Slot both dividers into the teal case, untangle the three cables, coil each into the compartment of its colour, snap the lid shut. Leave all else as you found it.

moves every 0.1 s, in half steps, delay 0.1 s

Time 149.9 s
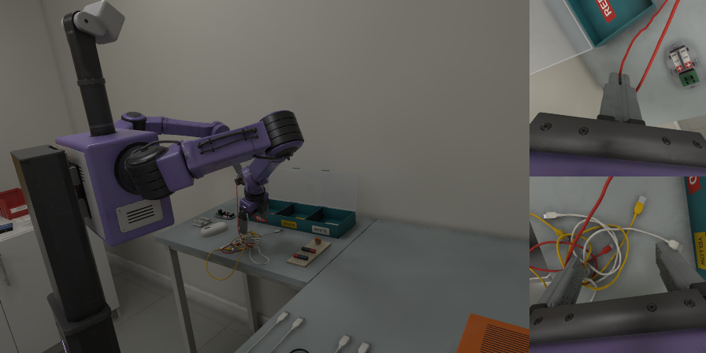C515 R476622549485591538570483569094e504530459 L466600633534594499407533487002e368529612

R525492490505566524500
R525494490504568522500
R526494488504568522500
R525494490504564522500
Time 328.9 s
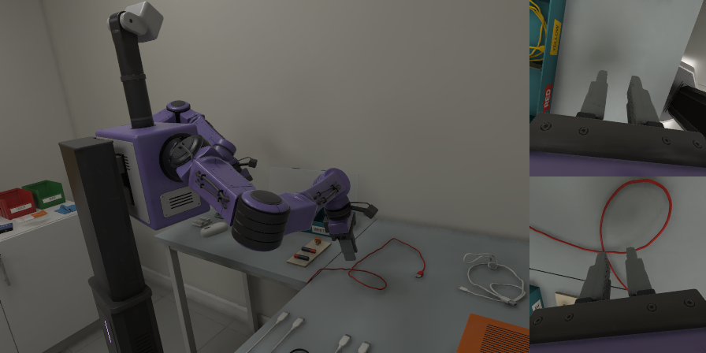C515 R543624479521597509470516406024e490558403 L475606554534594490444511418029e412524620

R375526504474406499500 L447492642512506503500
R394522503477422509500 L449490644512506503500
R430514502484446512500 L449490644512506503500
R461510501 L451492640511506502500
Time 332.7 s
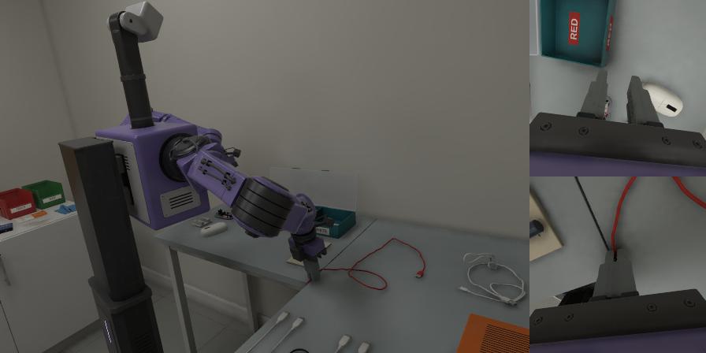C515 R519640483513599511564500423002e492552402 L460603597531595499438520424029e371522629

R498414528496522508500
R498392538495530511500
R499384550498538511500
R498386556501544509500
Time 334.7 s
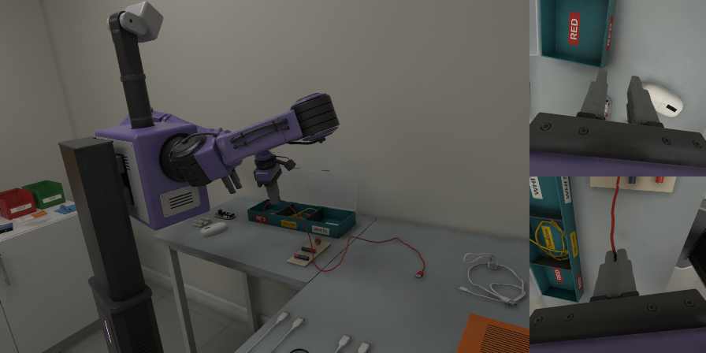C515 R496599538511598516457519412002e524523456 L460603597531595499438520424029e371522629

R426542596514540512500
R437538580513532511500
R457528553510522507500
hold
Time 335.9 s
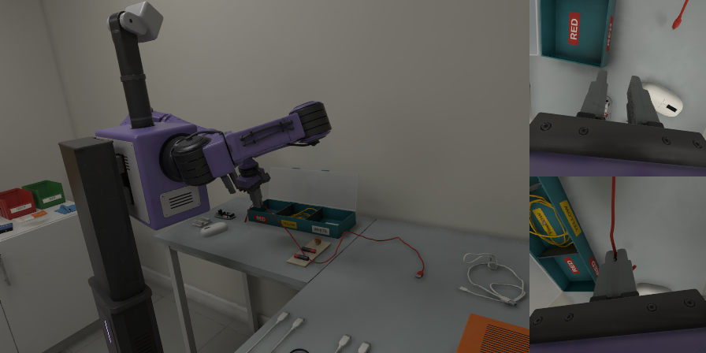C515 R482607557509597523433523429002e524529480 L460603597531595499438520424029e371522629

hold
hold
R500500500
hold
hold
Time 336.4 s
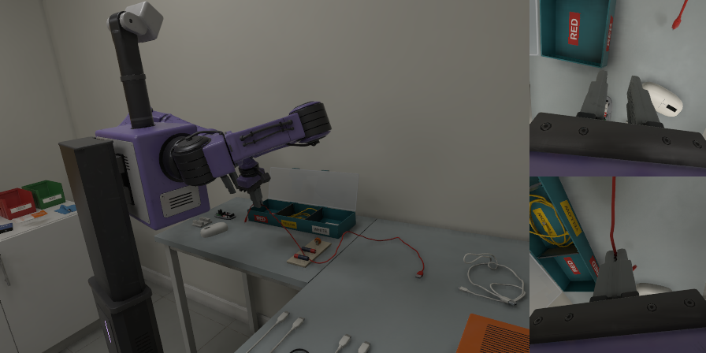C515 R482607557509597523433523429002e524529480 L460603597531595499438520424029e371522629

R500528497498498501500
R502556496496498501500
R505584494496496501500
R509596491494496499500
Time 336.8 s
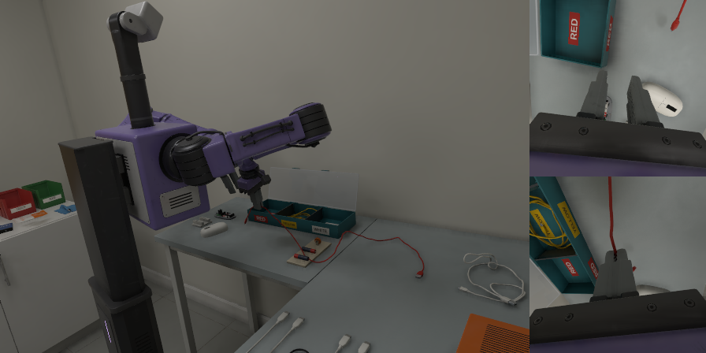C515 R482610557509597522433522429002e524530480 L460603597531595499438520424029e371522629

R514592485494496499500
R520584480494498499500
R525576477493498500500
R530572476493498500500
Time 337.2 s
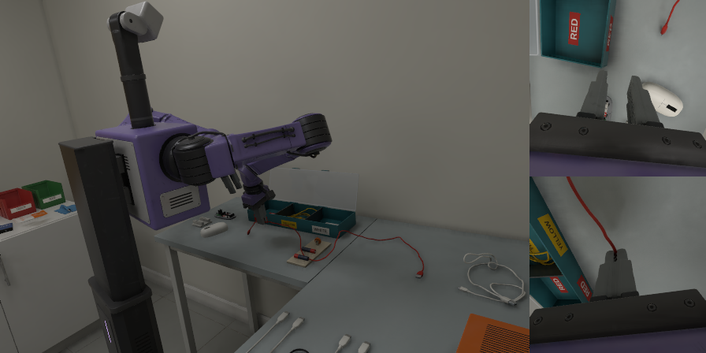C515 R484625555509598519435520427002e525537482 L460603597531595499438520424029e371522629

R528570477493498500500
R526564478494498499516
R518546484
hold
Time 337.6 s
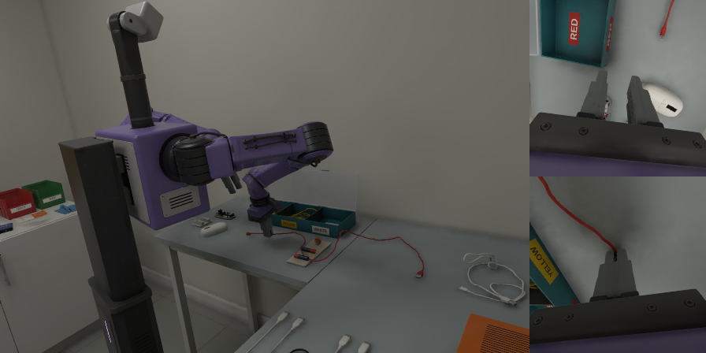C515 R488636552508598516435517426013e525542481 L460603597531595499438520424029e371522629

hold
hold
hold
hold
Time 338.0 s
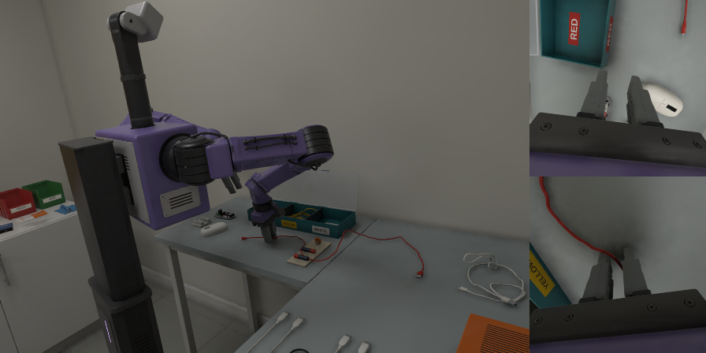C515 R490639550508599515436517425018e525544481 L460603597531595499438520424029e371522629

hold
hold
hold
hold
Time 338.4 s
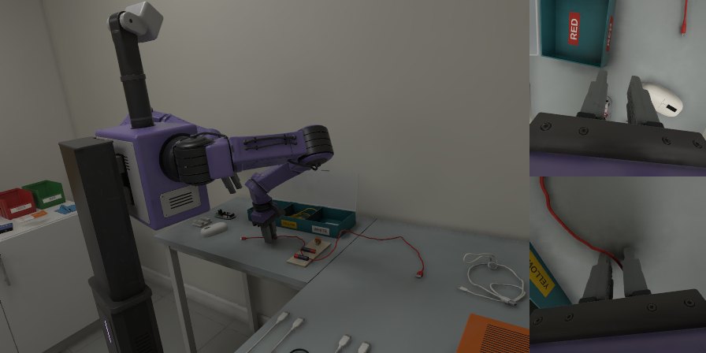C515 R490639550508599515436517425018e525544481 L460603597531595499438520424029e371522629

hold
hold
hold
hold
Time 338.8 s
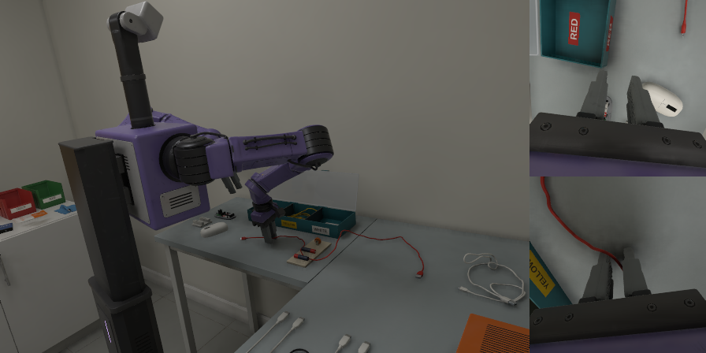C515 R490639551508599515436517425018e525544481 L460603597531595499438520424029e371522629

hold
hold
hold
hold
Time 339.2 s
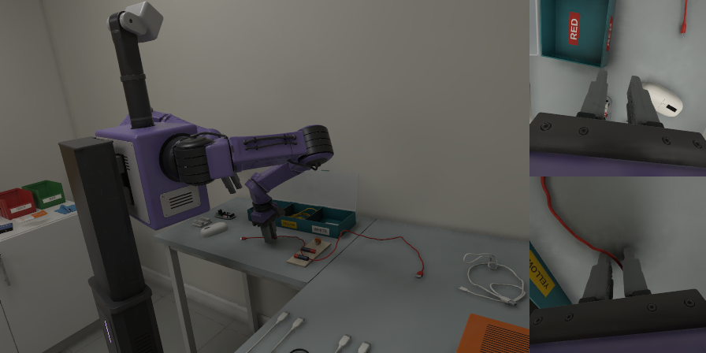C515 R490639551508599515436517425018e525544481 L460603597531595499438520424029e371522629

hold
hold
hold
hold
hold
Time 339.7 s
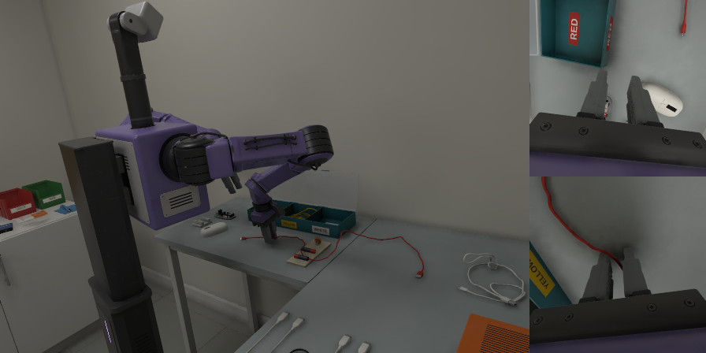C515 R490639551508599515436517425018e525544481 L460603597531595499438520424029e371522629

hold
hold
hold
hold
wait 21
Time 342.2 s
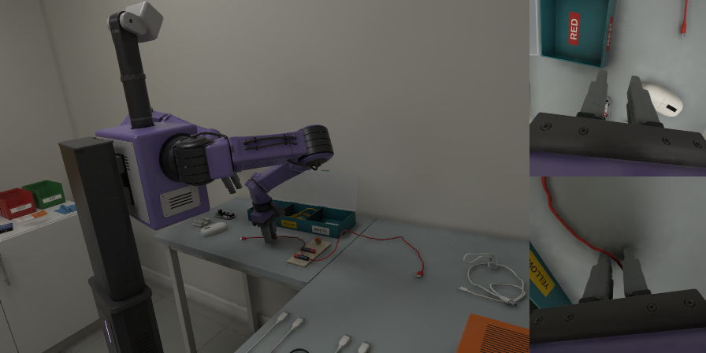C515 R490639551508599515436517425018e525544481 L460603597531595499438520424029e371522629

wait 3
R500496500
R500476500
R502450499500502500510
R514426492500506500500
R529414482500512500500
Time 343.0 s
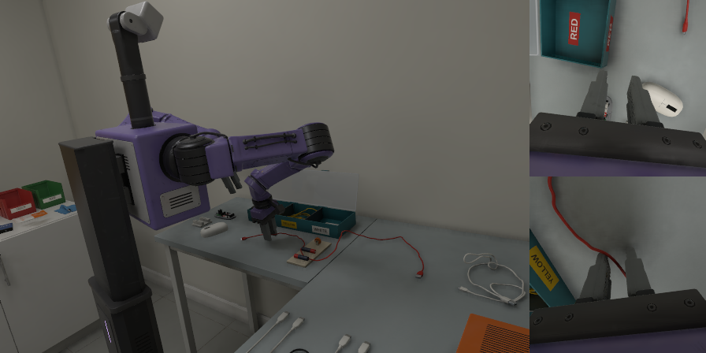C515 R490635551508599515435517426028e525542480 L460604597531595499438520424029e371522629

R554412466501522502500
R576416452500532503500
R595424441500540503500
R603430435501544504506
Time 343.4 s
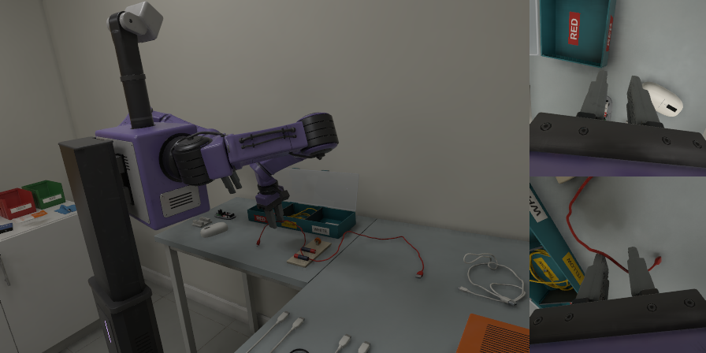C515 R498621545510599514427517434028e527535470 L460604597531595499438520424029e371522629

R607438430502546503500
R611450424504548505500 L500502497
R613464421505550504500 L506516478500498503500
R615478417506552505500 L513536456497498507500
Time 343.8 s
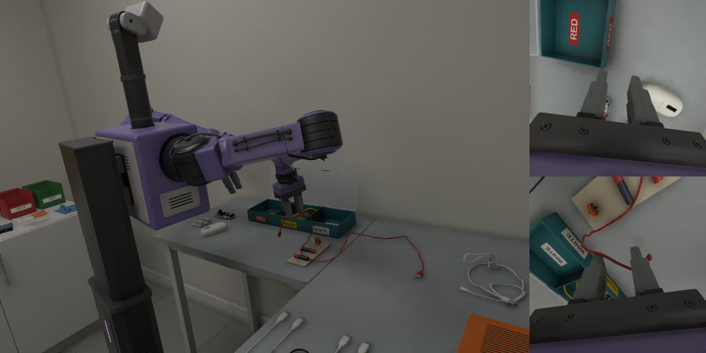C515 R515612535511598514413516454034e525532451 L460604597531595499438520424029e371522629

R617490415506552505500 L522558428495498511500
R618496414506552505500 L531576406493498515500
R617500413506550505500 L534586391492498516500
R617500413508550504500 L533590385492498516500
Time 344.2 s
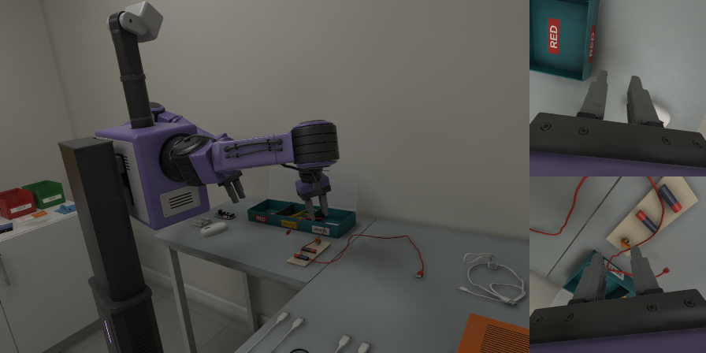C515 R533610522512598514403514480034e521534434 L464612586525597497438514423029e383523629

R614502412508550504500 L530582394493498515500
R614504412508550504500 L524568411494498512500
R614510412506552505500 L515544439
R611516412507552507500 L508524467
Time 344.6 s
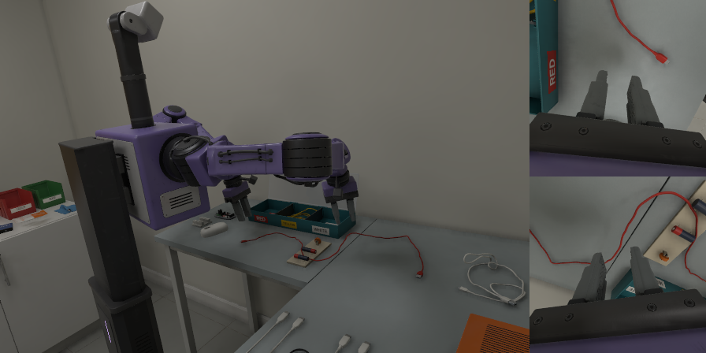C515 R551610508513598515401512507034e515538424 L468625570517598494438506422029e404528625

R609526411509552506500
R607534412509550506500
R604542412508548504500
R604548412508548504500
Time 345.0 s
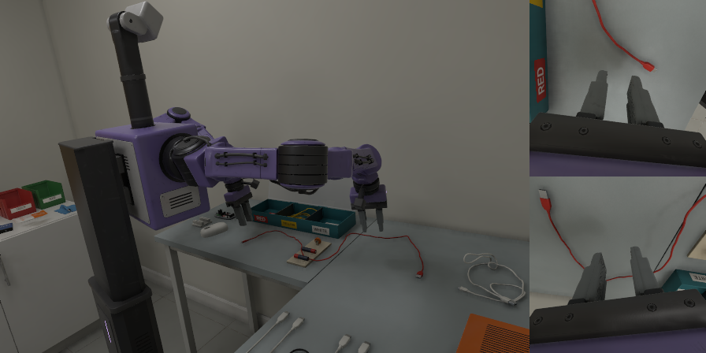C515 R567614494513598516406507534034e512540420 L469627568517598494438505422029e409531623

R604552412508548504500
R601552414508548504500
R588544424507542503500
R571536438506536501500
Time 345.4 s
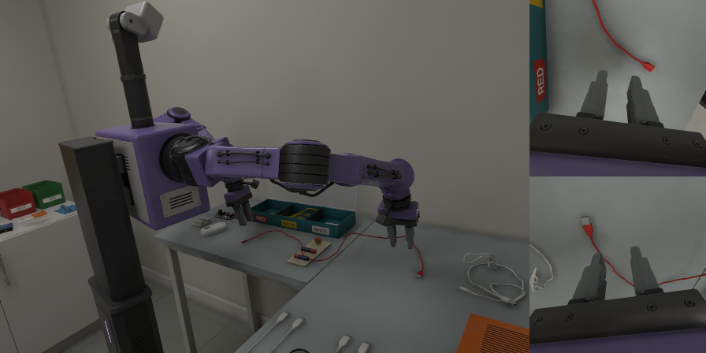C515 R583622481514597517418502557034e513541421 L469627568517598494438505422029e409531623

R547522459
R526512478503512500500
hold
hold
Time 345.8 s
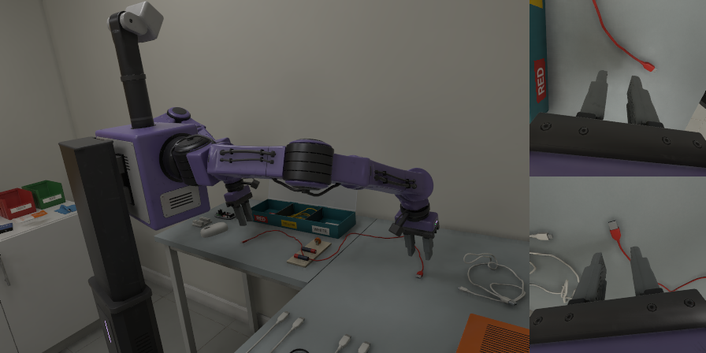C515 R591626474516597517426500567034e515541424 L469627568517598494438505422029e409531623

hold
hold
hold
hold
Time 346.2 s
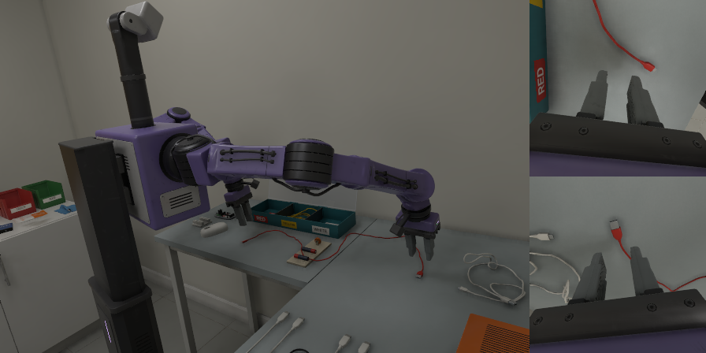C515 R591626474516597518426500567034e515541424 L469627568517598494438505422029e409531623

R498500501
hold
hold
R497500500
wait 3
L499504491500472503497
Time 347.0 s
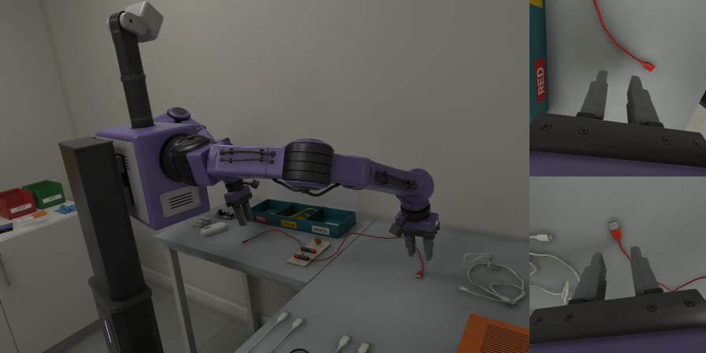C515 R591626474516597518426500567034e515541424 L469627568517598494438505422029e409531623

L494508482497442507500
L492512471497414510500
L491512467495400511500
L490514463495394511500
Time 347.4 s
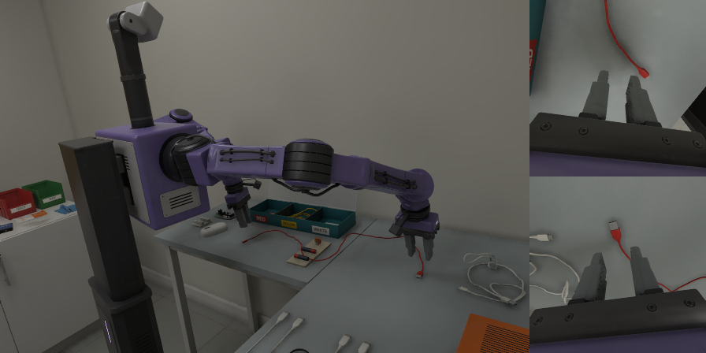C515 R591626474516597518426500567034e515541424 L468628565514599497463503407026e411532622

R500502500500500500496 L490514463495392511500
R499520498500494500500 L487514462495390511500
R499540498500488500500 L487516462497394510500
R498554497500486500500 L489526468497412510500
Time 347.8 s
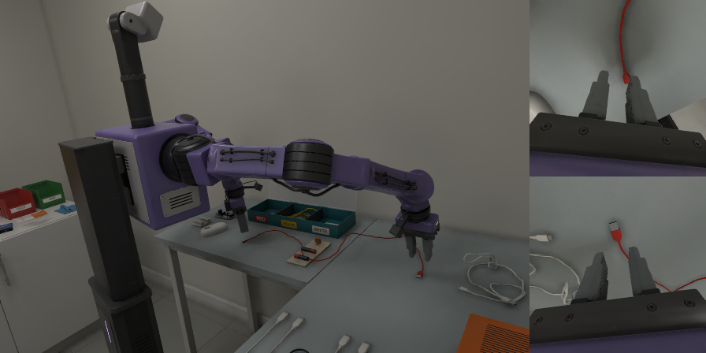C515 R591627474516597518425500566030e515542424 L466630559509600502520500402026e416538620

R499558498500486497500 L492536476497434507500
R499556498 L495548486498460504500
R500550500 L497552492
R500534503 L498542497
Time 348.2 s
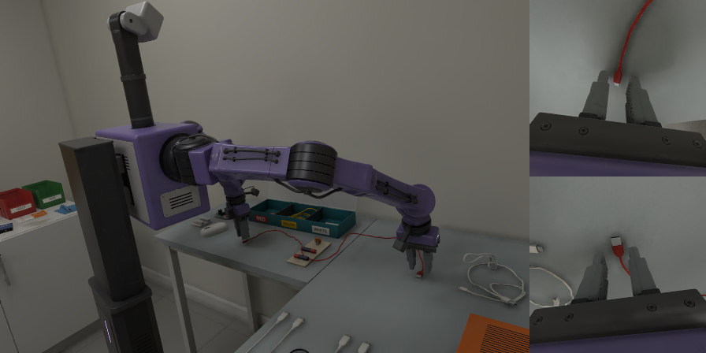C515 R590636474515597519421500561030e517543427 L465636556504600503553500415026e420545617

R501518502500500500470 L498526501500498500474
L500510500
R500502500
hold
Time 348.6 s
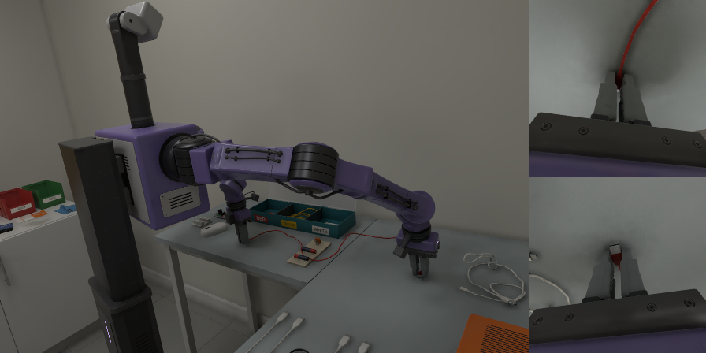C515 R591639474515597519421500561014e518545429 L465640555504600503554500416010e420548616

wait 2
R503478493498492497500 L501476504500492497500
R508450487496484491500 L500446507500482493500
R512412479491476484500 L501404512499468488500
R513386471488468479500 L497378517499458486500
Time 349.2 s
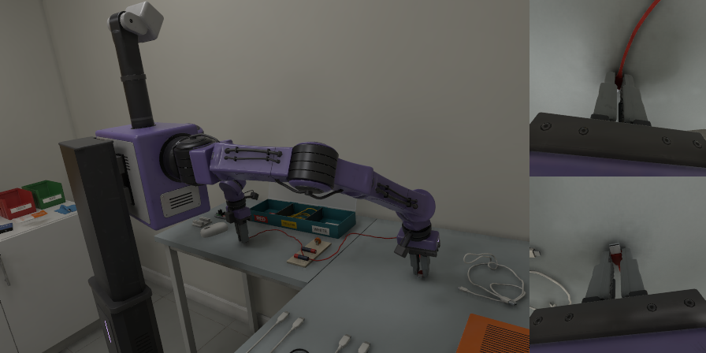C515 R591637473516597519419502558014e517544427 L465637556505600503557499418010e420547617

R517372463485464476500 L499362526498448484500
R523370454484462475500 L500358534495442484500
R529374442481460477500 L501360546494434485500
R535380433475458479500 L501362556489428485500
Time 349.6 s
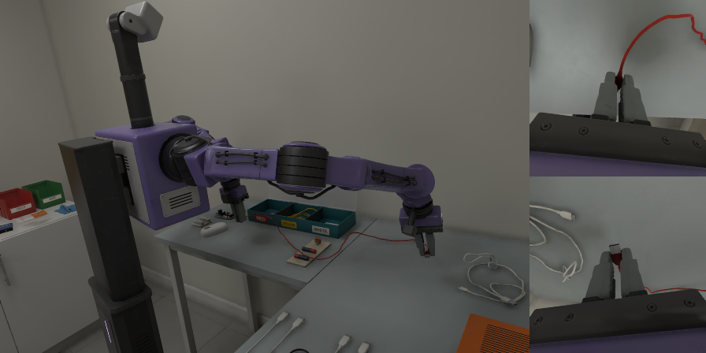C515 R593619468524596516411516542014e511541418 L465618559513599504575493435010e412538622

R538384423471458481500 L503368562489424485500
R540388419470458482500 L505376568487422485500
R542390415470460482500 L509392570487422485500
R545390413470458482500 L516410573486422488500
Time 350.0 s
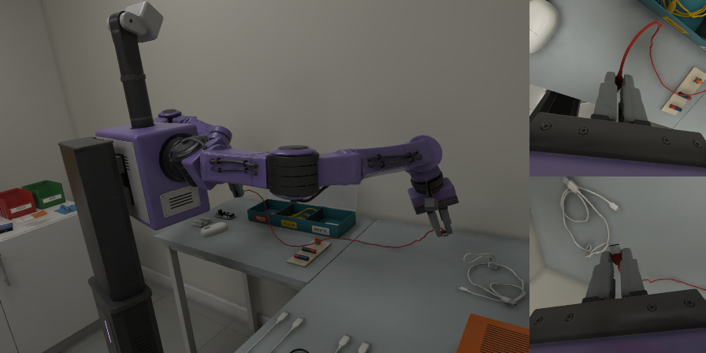C515 R599601457532594509406530518014e507541414 L466597568519598505593483469010e399531627

R545392413470458482500 L521434574486422491500e457496509
R547394412467454482500 L526454573486420495500e471504508
R549400410464450484500 L528474573485420496500
R550410409459446485500 L534488574483420497500
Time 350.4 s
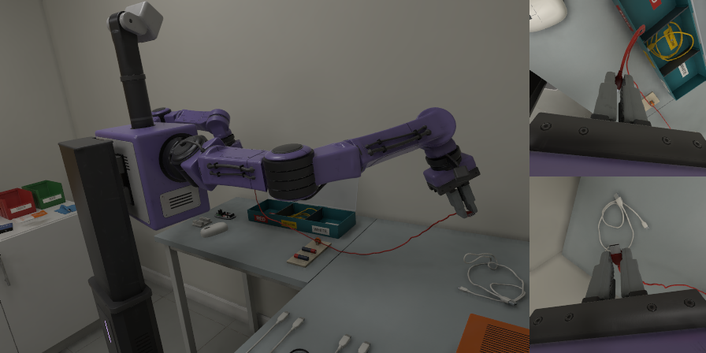C515 R606584443539592503409539491014e506541412 L469585579523597506597477511010e391529629

R548430413455444488500 L537500575483420497500
R544454421453444490500 L540510572484420499500
R537486436457450492500 L544522567486422501500
R532518452466458495500 L546532563485422503500
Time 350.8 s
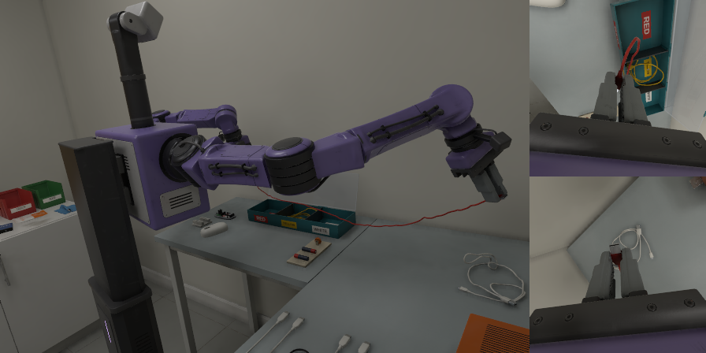C515 R613572430546589495419539457014e508538414 L474584590521598507582479553010e391532630

R523548471478472496500 L551548560486424508500
R515564487487482499500 L556564553485424513500
R508554497 L560580548486424518500
R504532499497496500500 L562590541486424518500
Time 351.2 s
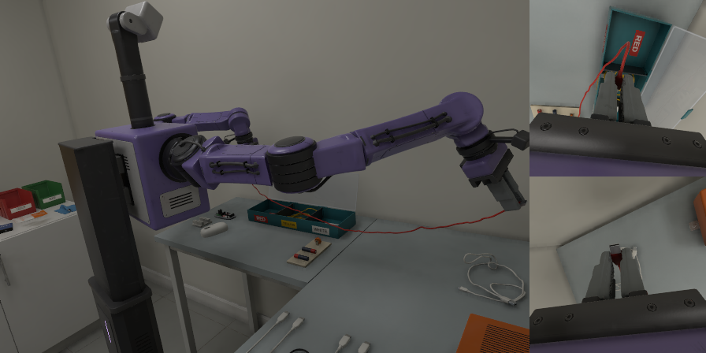C515 R617576424549587490430533437014e508538415 L482590600514599506554487583010e397535629

R500514500 L557588535487430517500
L550578528489440515500
L533554518493460510500
hold
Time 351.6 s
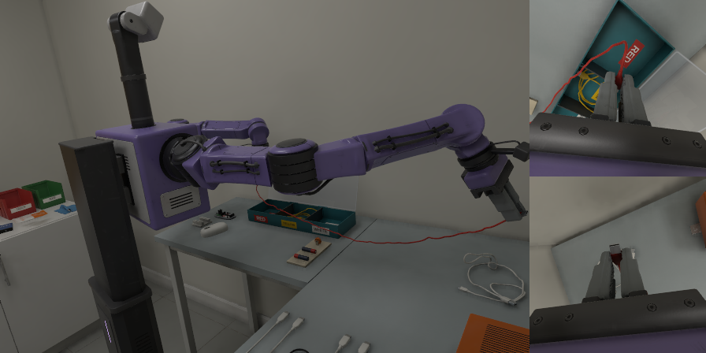C515 R618581424549587490431532435014e508539415 L491603606503600502520498598010e408542624

L508512504
hold
hold
hold
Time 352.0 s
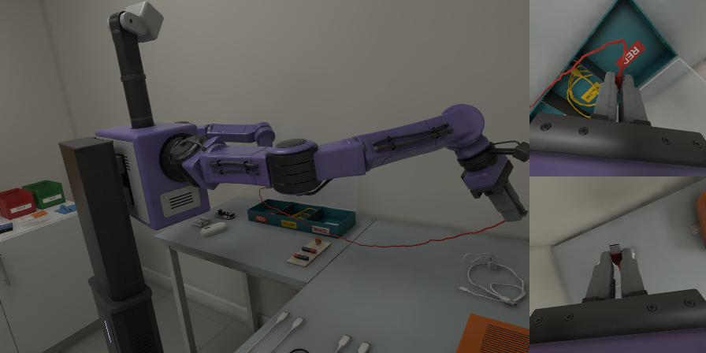C515 R618581424549587490431532435014e508539415 L494607607500600500510500599010e411544623

hold
hold
hold
hold
